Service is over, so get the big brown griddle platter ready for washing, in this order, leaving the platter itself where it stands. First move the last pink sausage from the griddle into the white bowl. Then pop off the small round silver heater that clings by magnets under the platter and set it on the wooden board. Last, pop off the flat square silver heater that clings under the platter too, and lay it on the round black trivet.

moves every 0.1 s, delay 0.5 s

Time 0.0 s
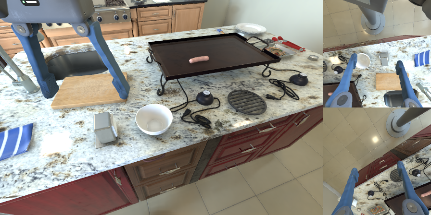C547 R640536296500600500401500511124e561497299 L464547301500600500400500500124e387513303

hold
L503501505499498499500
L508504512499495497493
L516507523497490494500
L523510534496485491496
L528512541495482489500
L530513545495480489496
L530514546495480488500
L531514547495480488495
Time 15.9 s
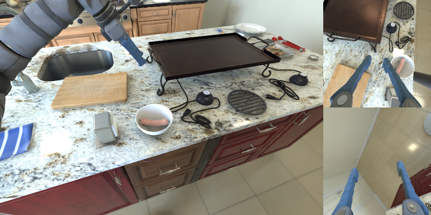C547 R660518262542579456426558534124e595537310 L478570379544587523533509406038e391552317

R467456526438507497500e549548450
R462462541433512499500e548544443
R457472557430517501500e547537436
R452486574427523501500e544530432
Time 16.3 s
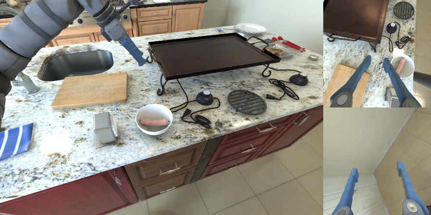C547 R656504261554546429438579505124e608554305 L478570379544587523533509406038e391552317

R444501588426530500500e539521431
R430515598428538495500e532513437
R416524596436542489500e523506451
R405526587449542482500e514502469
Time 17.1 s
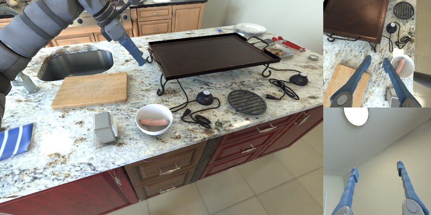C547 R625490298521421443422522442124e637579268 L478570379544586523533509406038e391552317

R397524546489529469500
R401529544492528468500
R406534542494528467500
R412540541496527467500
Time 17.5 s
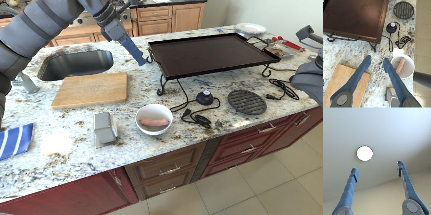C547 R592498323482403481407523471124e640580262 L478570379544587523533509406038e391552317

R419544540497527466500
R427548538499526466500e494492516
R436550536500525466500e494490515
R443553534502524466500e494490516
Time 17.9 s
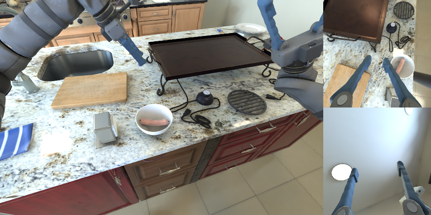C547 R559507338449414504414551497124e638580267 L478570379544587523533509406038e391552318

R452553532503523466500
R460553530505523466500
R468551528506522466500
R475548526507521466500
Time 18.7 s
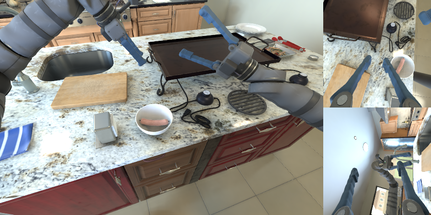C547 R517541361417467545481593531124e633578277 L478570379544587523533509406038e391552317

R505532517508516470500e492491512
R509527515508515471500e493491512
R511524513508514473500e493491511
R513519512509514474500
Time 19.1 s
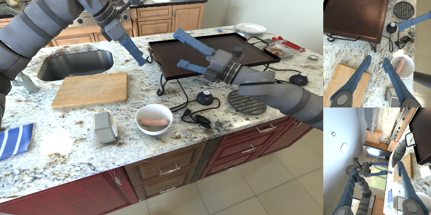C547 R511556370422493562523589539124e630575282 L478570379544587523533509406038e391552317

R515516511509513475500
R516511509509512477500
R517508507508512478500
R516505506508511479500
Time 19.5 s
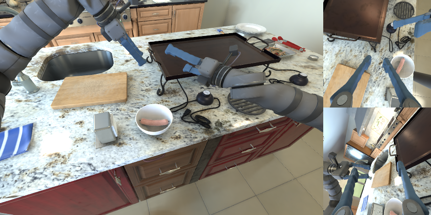C547 R512567375435510575558571540124e627573286 L478570379544587523533509406038e391552317

R516502505507510481500
R515501504507509482500
R514499503507508484500
R513498502506508485500
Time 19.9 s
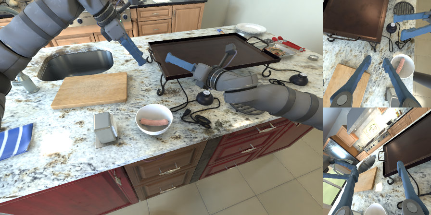C547 R517572379451518585580547537124e625570289 L478570379544587523533509406038e391552317

R512497501505507487500
R511496501505506489500
R509496500504505490500
R508497500504505492500
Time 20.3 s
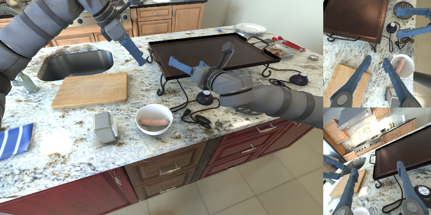C547 R522573380465519592592525530124e624568291 L478570379544587523533509406038e391552317

R506497500503504493500
R505498500502503495500
hold
hold
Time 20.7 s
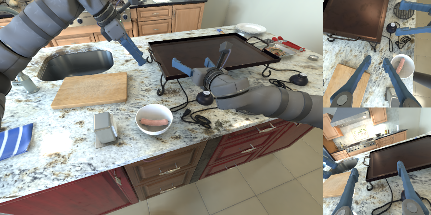C547 R526572381475518595597509524124e622567293 L478570379544587523533509406038e391552317

hold
R500501500500500500490
R500510500
R500522500501500500472
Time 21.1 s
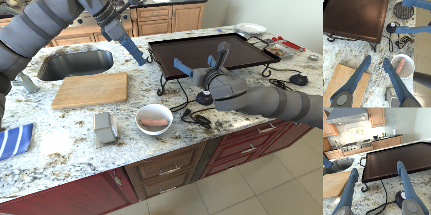C547 R528571381480516597598501520124e621566294 L478570379544587523533509406038e391552317

R500538500
R500550500500500500481
R500559500e497529494
R500562500500500500477e496530493
R500563499e495531493
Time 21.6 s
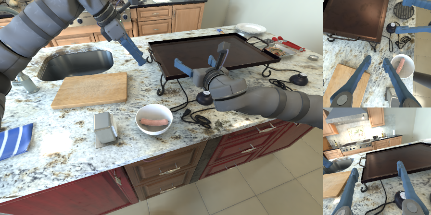C547 R529572381481516597598500520117e621566294 L478570379544587523533509406038e391552317

R500561499500500499487e494531493
R500552499e494526494
R500541499e495520495
R500525500500500500500e496512497
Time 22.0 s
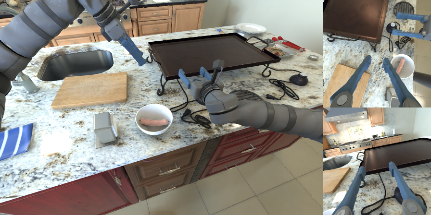C547 R529586381481516597598500519077e621575292 L478570379544587523533509406038e391552317

R500513500e498506499
hold
hold
hold
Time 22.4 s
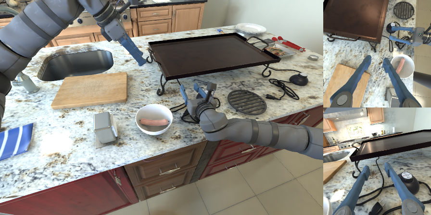C547 R529606381481516597598500519048e619585290 L478570379544587523533509406038e391552317

L509504503
R500500502 L519509506
R497503511499500500500 L534516510
R494507523498500500500 L545520513
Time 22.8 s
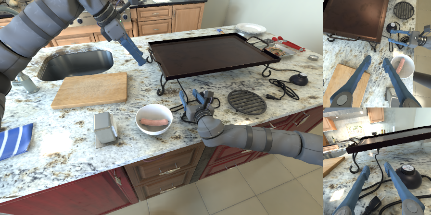C547 R529613381481515597598499519048e618588289 L478570379544587523533509406038e391552317

R488511538496500499500 L553523516e543512520
R485514550494500499500 L556525516e546513519
R484514554494500499500 L554526516e546514516
R486512552 L549527514
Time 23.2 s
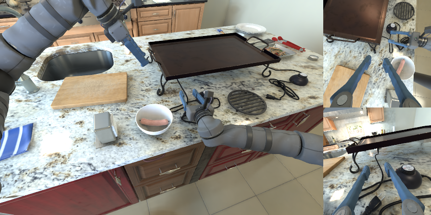C547 R529613381481516597598500519048e618588289 L482571380544587523532509406038e393552319

R488510547497500499500 L538526511
R490508543 L527527508
R490506542 L516527506
R491506540499500500500 L511527504
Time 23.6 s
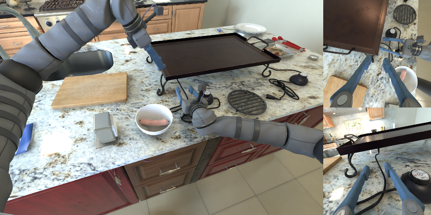C547 R525617394481520596598500519048e612587294 L498579385544587523532508406038e406555325

R493504538 L506527503
R494504533 L504525502
R496502522 L502517501
R498501512 L501509500
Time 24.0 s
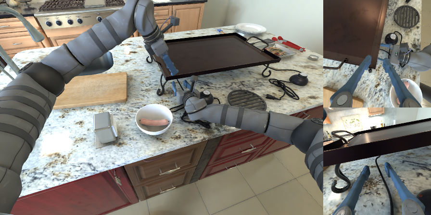C547 R520620409482523596598499519048e602585302 L511588389544587523532508406038e417559328

hold
R500500501500500500460 L500501499500500500462
R499500500500500500460 L500500500
R499500499500500500460
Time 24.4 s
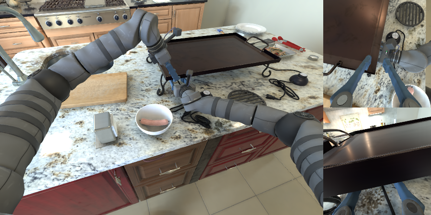C547 R518621422482524595598500519048e592583307 L513597390544587523533509406038e419564328

hold
R500500500500500500461
hold
hold
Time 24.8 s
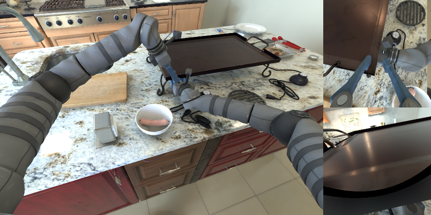C547 R518621424482524595598499519048e590583308 L513598390544587523533509406038e419566328

hold
hold
hold
R499500489
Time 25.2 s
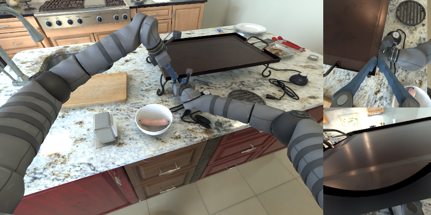C547 R519621424483524596598499518005e590583308 L513598390544587524533509406002e419566328

R502500479499499500500e516498494
R505499469499500500500e523499490
R506499460
R508499456
R510498453500500500500 L497499505
R511498451
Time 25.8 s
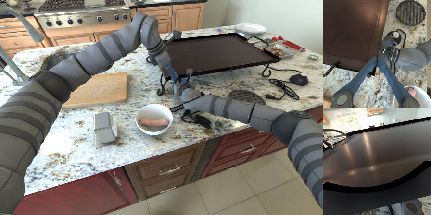C546 R521621426484524596599499516005e591583310 L514597393545587523531509405002e420565332

R513498450501501500500
R513498449501502500500
R514498449
R515498450
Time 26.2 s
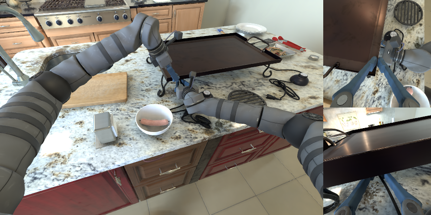C546 R524621419485525596599499516005e597582307 L515598391545587521531507405002e420565332

R514498453501501500500
R511498463
R508498473
R505498482501501501500
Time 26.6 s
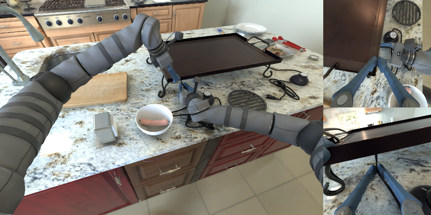C546 R527621407486526596599499514005e605584302 L516598389546587519530506405002e420565332

L493498514
hold
R503499493
hold
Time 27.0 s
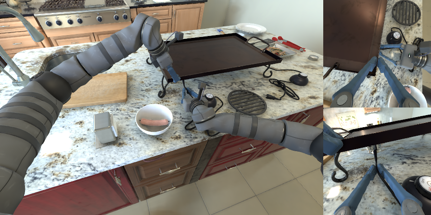C546 R530620398487527596599499514005e611585297 L516598389545587519530506405002e420565332

hold
hold
hold
hold
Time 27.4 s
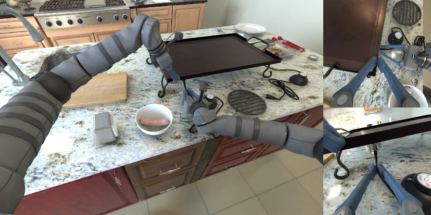C547 R530621392486526596599500514005e612587294 L515598387545587521531506405002e420566328

R502499501501501500540
R501498506501500500540e498496503
R500494514503499500540
R500488521505498500540
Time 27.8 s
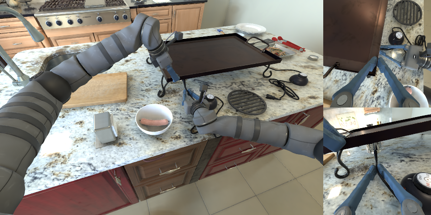C547 R530621392486526596599500514005e612587294 L514598388545587521531507405002e420566328

R498483530506497501540
R496481534507496501540
R496482537506496501540
R495486537505496501540
R494491536503498501540
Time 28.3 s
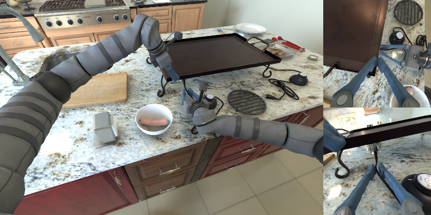C547 R529621393486526596599500515010e612586295 L514598388545587522532507405002e419566329

R494495536501499500534
R493497534
R494498530500500500500
R496499519
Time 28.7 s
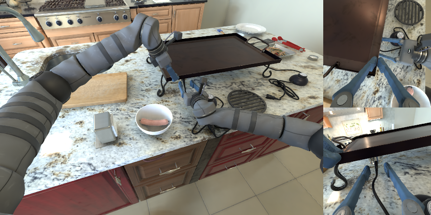C547 R529615404482518597598499518045e609584298 L514598389544587522532508406002e419566328

R498499510
hold
R500500501500500500460
R500501501500500500460
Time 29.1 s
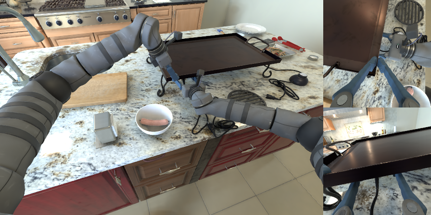C547 R526612416480515597598499520092e603582303 L514598389544587522532508406002e420566328

R500501500500500500460
hold
R499501500500500500460
R502500501500500500460
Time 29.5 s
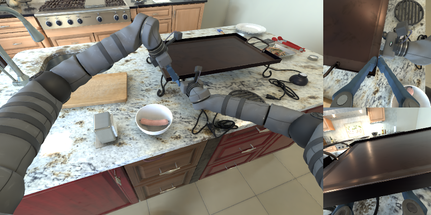C547 R525612421480515597598500520092e600581305 L514598389544587522532508406002e419566329

R503500501500501500490
R503500501500501500490 L497498506
R503500501500501500490
hold
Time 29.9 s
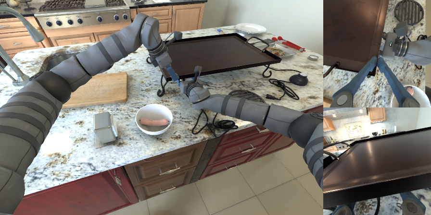C547 R524612421479515597598500521061e600581305 L514598389544587522532508405002e419566328

hold
L498498506
R504500501
hold
hold
R504506501
R503512501e498504499
R503518501
R504523501
R502518501
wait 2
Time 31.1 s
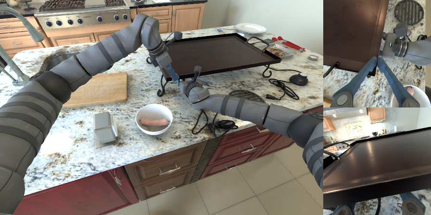C547 R524612421479516597598500521060e599581305 L514598389544587522532508405002e420566329

hold
hold
hold
hold
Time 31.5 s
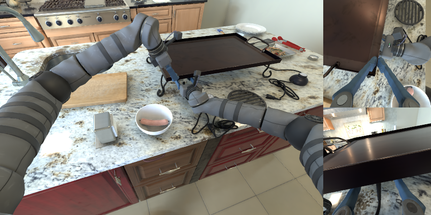C547 R525618421480516597598500520060e598584304 L514598389544587522532508406002e419566328

R500499501
hold
hold
R500499500
hold
hold
L498498505502499500532
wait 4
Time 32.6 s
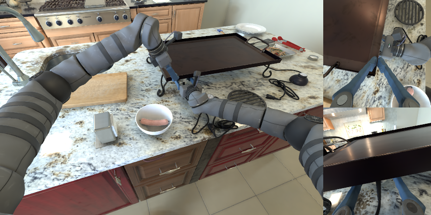C547 R525618421480516597598500520060e598584304 L514598389544587522532508406002e419566328

hold
R500499498
R502499488
R504499474
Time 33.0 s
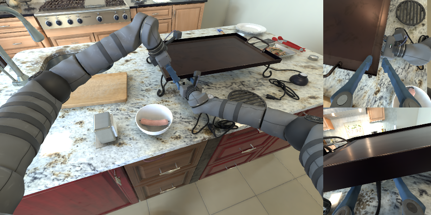C546 R527617423481516597598500519060e598584306 L514597393544587523531509405032e420565332

R506499457499500500500 L500500500
R508498444 L500498500
R509498436499499499500e537503473 L499489499
R510498433499499499500e536503472 L497477499
R508497432498499499500e534502471 L491464497
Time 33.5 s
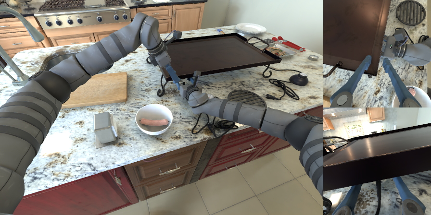C547 R525618420480516597598500520060e599584304 L513598390544587524533509406038e419566328

R504496434498498500500e529502473 L482457496499499499500
R486488444497493499500 L466460494499498499500
R466480455495488499500 L452468492498496498500
R448473468494483498500 L441478491498495497500
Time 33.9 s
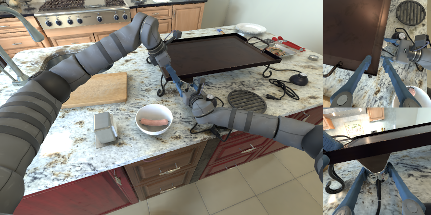C547 R528617404480517597598500520060e609586297 L513597390544587524533509406038e419565328

R439471476494480498500 L436485490497495497500e449503480
R434474484495479498500 L434489490497495497500
R431478489496478498500 L434490491497495497500
R429483494497478498500 L434490491497494497500
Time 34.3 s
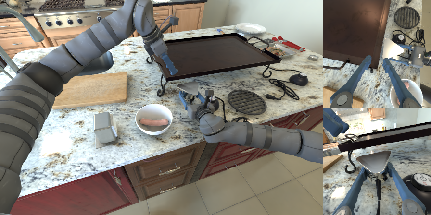C547 R529616382478519596597500523060e619586289 L508585389545586524534509406038e415558328

R428487499497478498500 L434490491497494497500
R428491504498479499500 L434490490497495497500
R429494510498481499500 L434489490497495497500
R430498517499483499500 L434489490498495497500
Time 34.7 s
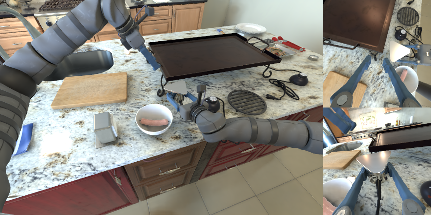C547 R511607373459525588591499542060e617578294 L488578386546585525539505408038e399558322

R433500523499486499500 L434489490498494497500
R436504530499488499500 L434490490498494497500
R439505535499490499500 L434490491497494497500
R440507538500491500500 L434490491497495497500
